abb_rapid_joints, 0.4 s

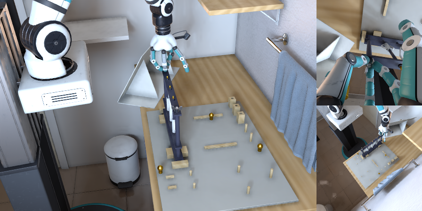R joints -29 29 118 0 34 169, 462 228 992, 0 0 -100, -77 -64 0, 11, tips 0 -13 145, 89 -28 145, 9 9 145, -7 13 145, -89 -29 145. Torso joints 801. Camera 199 -989 1635, 15 82 -55, 97 -22 -6
MoveAbsJ [-29.5,28.6,117.6,0.0,33.7,169.4], vmax, fine, tool0;
g_MoveTo 11.2;
Set_thumb [0.0,-12.7,145.1];
Set_index [89.3,-28.5,144.8];
Set_middle [9.4,9.4,145.2];
Set_ring [-7.4,12.9,145.5];
Set_little [-89.0,-28.9,145.0];
Set_torso [800.6];

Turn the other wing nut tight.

MoveAbsJ [-29.5,28.6,117.6,0.0,33.9,162.5], vmax, fine, tool0;
g_MoveTo 14.3;
Set_thumb [0.0,-13.5,145.0];
Set_index [90.0,-28.9,144.6];
Set_middle [9.9,11.4,144.6];
Set_ring [-9.5,14.7,145.7];
Set_little [-89.4,-28.8,145.6];
